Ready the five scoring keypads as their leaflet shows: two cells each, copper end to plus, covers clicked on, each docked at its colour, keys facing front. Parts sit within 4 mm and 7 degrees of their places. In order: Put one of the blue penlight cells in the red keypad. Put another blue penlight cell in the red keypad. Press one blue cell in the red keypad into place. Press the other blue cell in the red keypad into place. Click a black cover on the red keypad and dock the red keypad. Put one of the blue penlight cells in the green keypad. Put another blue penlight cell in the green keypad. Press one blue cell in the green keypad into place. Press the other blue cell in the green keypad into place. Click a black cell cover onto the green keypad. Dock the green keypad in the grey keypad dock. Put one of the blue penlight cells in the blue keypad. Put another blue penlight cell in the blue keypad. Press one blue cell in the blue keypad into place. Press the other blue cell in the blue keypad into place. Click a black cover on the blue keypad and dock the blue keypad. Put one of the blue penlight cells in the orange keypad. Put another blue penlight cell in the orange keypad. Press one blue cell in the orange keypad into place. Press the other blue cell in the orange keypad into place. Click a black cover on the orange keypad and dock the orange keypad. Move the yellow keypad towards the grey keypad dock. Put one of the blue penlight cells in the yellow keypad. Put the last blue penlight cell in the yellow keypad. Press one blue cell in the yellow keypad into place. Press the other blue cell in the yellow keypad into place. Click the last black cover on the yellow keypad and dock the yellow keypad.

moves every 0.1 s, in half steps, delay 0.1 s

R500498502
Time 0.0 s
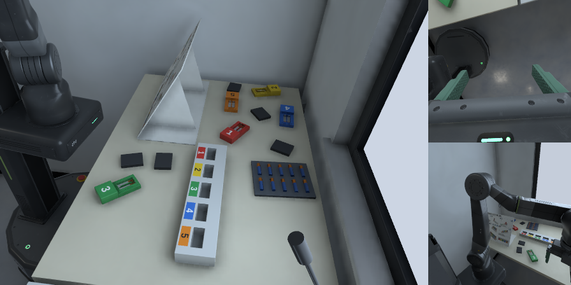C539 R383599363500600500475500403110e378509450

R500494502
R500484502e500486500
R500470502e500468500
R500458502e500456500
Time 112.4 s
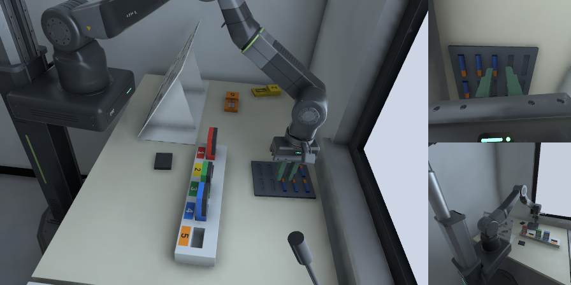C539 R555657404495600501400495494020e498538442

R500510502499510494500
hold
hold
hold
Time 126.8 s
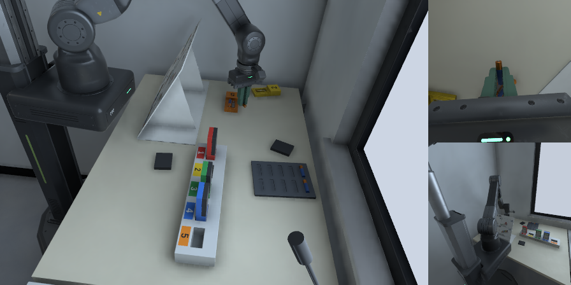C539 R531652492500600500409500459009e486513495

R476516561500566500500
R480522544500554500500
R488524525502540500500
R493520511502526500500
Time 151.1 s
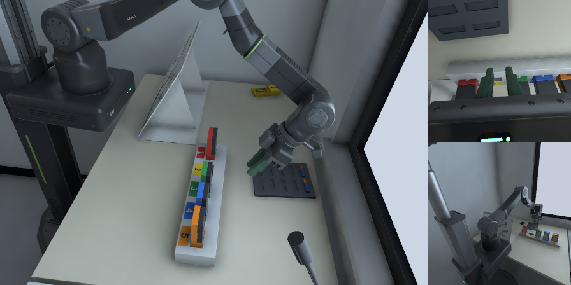C539 R530648404446584503495500400020e500541441

R533534567502498496500
R523536548500498496500
R513532527
R505526514
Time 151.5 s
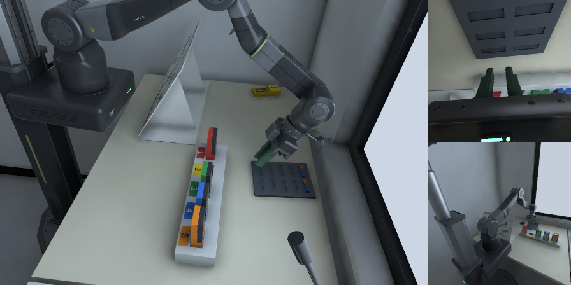C539 R538655419449586502496500400020e504546450

R500514504
hold
hold
hold
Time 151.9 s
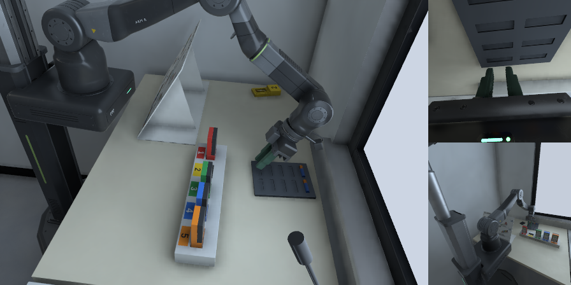C539 R539659420449586502496500400020e505548451

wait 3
R498500500
hold
hold
R498498500
R498502500
R498512500500498498500
R500518500
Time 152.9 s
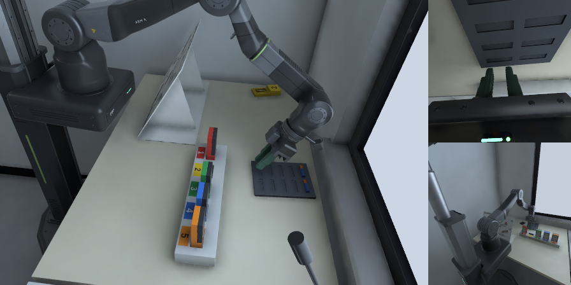C539 R539659420449586502496500400020e505548451

R498518500500500500500
R498512500
R498508500
hold
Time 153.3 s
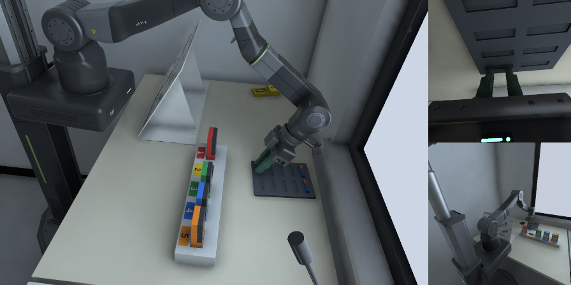C539 R539663420450586501497500400020e506551450

hold
R496498502
R492498505
R489498507
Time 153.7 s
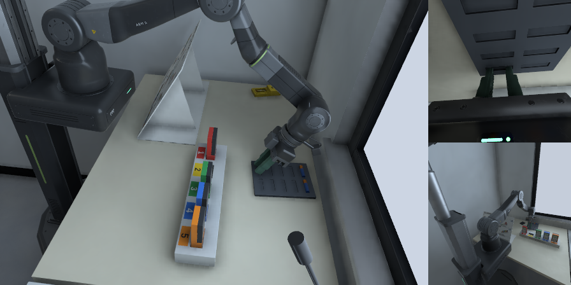C539 R539664420450586501497500400020e506551450

R483498510
R477498512
R475500512
R475500512
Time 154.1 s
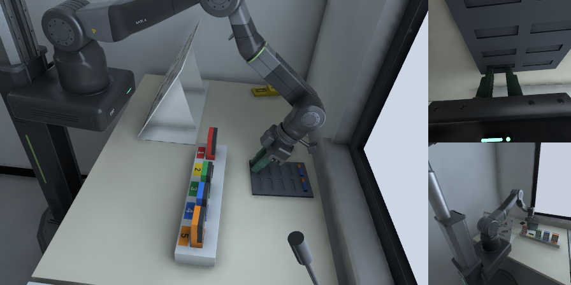C539 R535664422450587501497500400020e505548451

R473500515
R477500514
R481500510
R487500507
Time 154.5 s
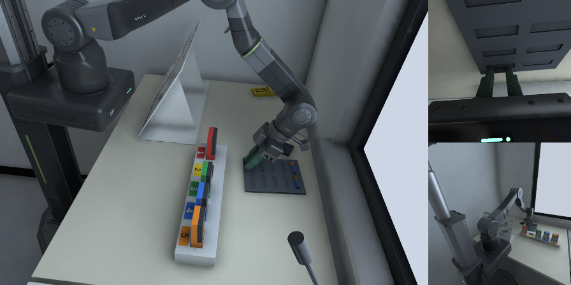C539 R531664425450587501497500400020e504545453

hold
R496496502
R498488500
R498480500
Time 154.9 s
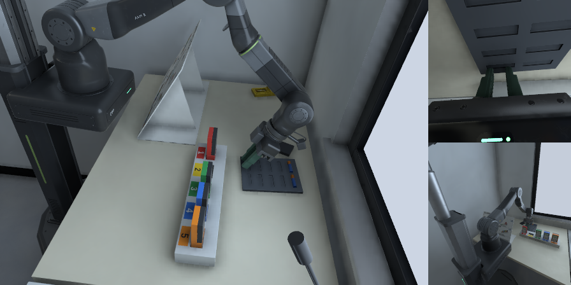C539 R529664425450587501497500400020e504543453

R500474500
R500478500
hold
hold
